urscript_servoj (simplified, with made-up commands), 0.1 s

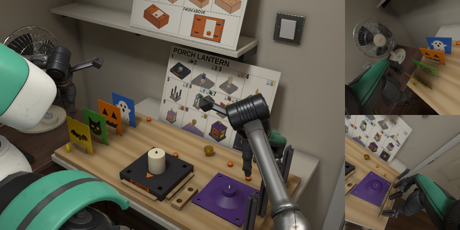R joints 77 75 -54 120 -112 81 -135, 493 -292 1045, -1 0 -100, 100 -6 -1, 40, tips 15 19 124, 24 74 125, 6 74 125, -10 40 66, -22 39 60. L joints 115 67 -97 128 67 -111 116, 433 286 1028, 2 0 -100, -49 -87 0, 58, tips 15 -11 124, 24 -83 125, 6 -83 125, -10 -40 66, -22 -39 60. Torso joints 242. Base. Camera -119 -508 1556, 69 51 -52, 59 -81 0
right: servoj([1.3450, 1.3165, -0.9355, 2.1019, -1.9536, 1.4159, -2.3495])
right: rq_move(150)
right: set_thumb([0.015, 0.019, 0.124])
right: set_index([0.024, 0.074, 0.125])
right: set_middle([0.006, 0.074, 0.125])
right: set_ring([-0.010, 0.040, 0.066])
right: set_little([-0.022, 0.039, 0.060])
left: servoj([1.9996, 1.1615, -1.6876, 2.2379, 1.1773, -1.9336, 2.0168])
left: rq_move(102)
left: set_thumb([0.015, -0.011, 0.124])
left: set_index([0.024, -0.083, 0.125])
left: set_middle([0.006, -0.083, 0.125])
left: set_ring([-0.010, -0.040, 0.066])
left: set_little([-0.022, -0.039, 0.060])
set_torso([0.242])
set_base([0.000, 0.000, 0.0000])

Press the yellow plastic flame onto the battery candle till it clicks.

right: servoj([1.3677, 1.3203, -0.9599, 2.1017, -1.9491, 1.4109, -2.3473])
right: set_little([-0.021, 0.039, 0.060])
left: servoj([2.0511, 1.1228, -1.8149, 2.1488, 1.2686, -2.0127, 2.2871])
left: set_thumb([0.016, -0.011, 0.124])
left: set_middle([0.006, -0.083, 0.126])
left: set_ring([-0.010, -0.041, 0.066])
left: set_little([-0.021, -0.039, 0.060])
set_base([0.000, 0.000, -0.0003])
